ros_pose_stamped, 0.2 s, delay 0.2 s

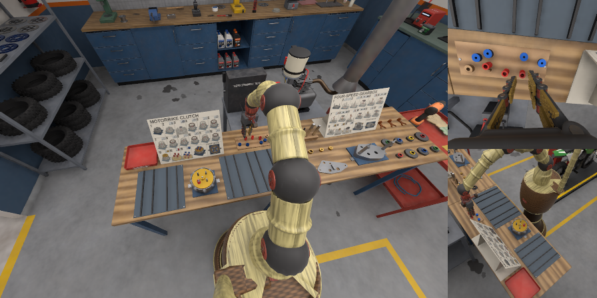R 710 -118 65, 0 0 -100, -13 99 0, 28. Base. Camera 51 176 926, 54 -11 -83, -20 -98 0
pose: {position: {x: 0.7100, y: -0.1183, z: 0.0654}, orientation: {x: -0.064, y: 0.998, z: 0.001, w: 0.002}}
gripper: {position: 0.0282}
base: {forward: 0.0000, left: 0.0000, turn_left: 0.000}

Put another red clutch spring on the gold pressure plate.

pose: {position: {x: 0.7092, y: -0.1185, z: 0.0485}, orientation: {x: -0.064, y: 0.998, z: 0.001, w: 0.002}}
